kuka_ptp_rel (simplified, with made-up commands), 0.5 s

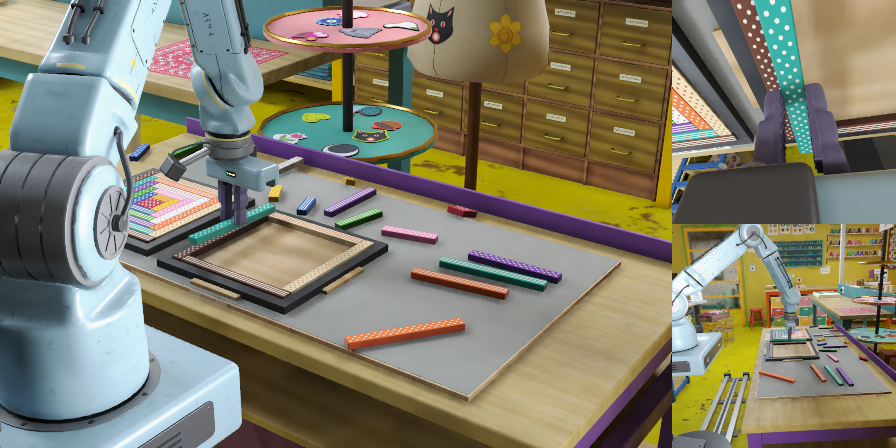R joints -23 47 2 105 -9 36 16, 514 216 777, -5 1 -100, -1 -100 -1, 15. Torso joints 476. Base. Camera -446 -706 1352, 73 55 -41, 60 -80 -1

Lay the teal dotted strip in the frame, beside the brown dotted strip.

PTP_REL {A1 -0.02, A2 1.95, A3 -0.09, A4 -0.52, A5 0.24, A6 -1.37, A7 0.27}
GRIP(0.2)
